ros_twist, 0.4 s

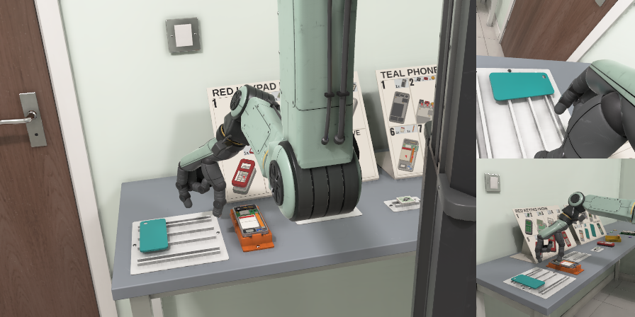R 360 -315 876, 3 4 -100, 94 -33 2, 39, tips 19 16 148, 19 96 150, 8 52 90, -13 49 80. Base. Camera 8 562 1350, 27 -89 -37, -96 -26 -6

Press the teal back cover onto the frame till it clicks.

twist: {linear: {x: 0.079, y: 0.024, z: 0.000}, angular: {x: 0.01, y: 0.00, z: 0.68}}
gripper: {position: 0.039}
thumb: {thumb_x: 0.000, thumb_y: 0.000, thumb_z: 0.000}
index: {index_x: 0.000, index_y: 0.000, index_z: 0.000}
middle: {middle_x: 0.000, middle_y: 0.000, middle_z: 0.000}
ring: {ring_x: 0.000, ring_y: 0.000, ring_z: 0.000}
cmd_vel: {linear: {x: 0.000, y: 0.000}, angular: {z: 0.000}}
